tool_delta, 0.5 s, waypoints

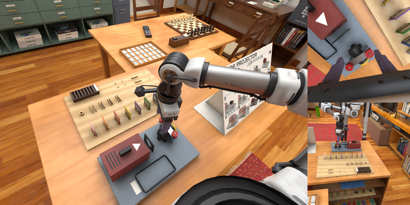R 70 448 317, -1 100 0, -19 0 98, 74. Base. Camera 578, 7 75 66, 100 -9 0

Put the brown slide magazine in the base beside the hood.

R642629518500500479500
